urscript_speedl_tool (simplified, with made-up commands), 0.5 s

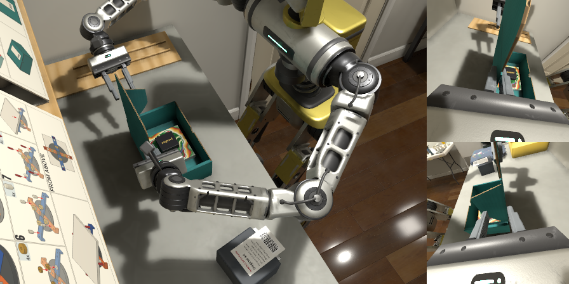R -239 858 750, 45 48 -75, -86 0 -52, 41. L -148 847 545, -38 47 80, 90 0 43, 8. Base. Camera 1037, 1 83 56, 100 -2 0

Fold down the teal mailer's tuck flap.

right: speedl(in_tool([0.191, 0.029, -0.124, -0.04, -0.38, 0.03]), a=5)
right: rq_move(208)
left: speedl(in_tool([0.000, 0.000, 0.000, 0.00, 0.00, 0.00]), a=5)
left: rq_move(255)
set_base([0.000, 0.000, 0.000])
